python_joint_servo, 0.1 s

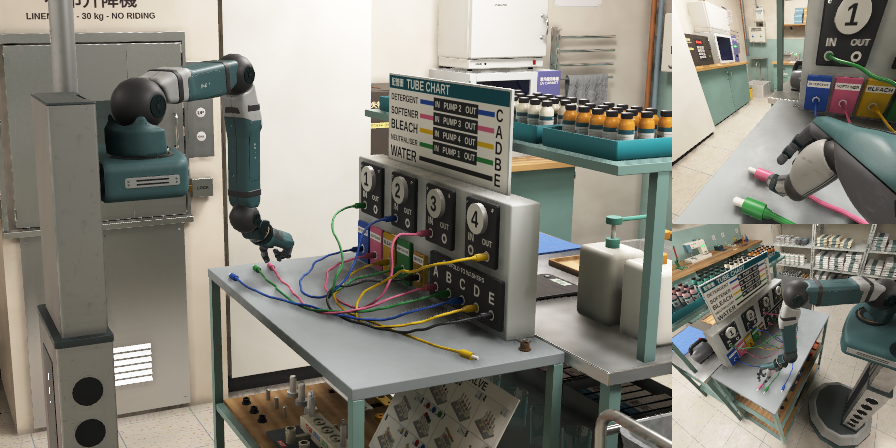R joints -36 77 104 -53 54, 485 351 39, 5 63 -77, 100 -7 0, 9, tips 15 30 124, 16 63 125, 6 43 74. Torso joints 879. Camera -392 -2022 707, 40 89 -22, 91 -41 0
arm.servo_j([-0.624, 1.337, 1.819, -0.921, 0.934])
arm.gripper.move(0.009)
arm.move_thumb(0.015, 0.030, 0.124)
arm.move_index(0.016, 0.063, 0.125)
arm.move_middle(0.006, 0.043, 0.074)
torso.move(0.879)

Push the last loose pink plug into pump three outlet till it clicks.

arm.servo_j([-0.639, 1.386, 1.743, -0.895, 0.939])
arm.gripper.move(0.011)
arm.move_thumb(0.015, 0.028, 0.124)
arm.move_index(0.015, 0.064, 0.126)
arm.move_middle(0.006, 0.043, 0.075)
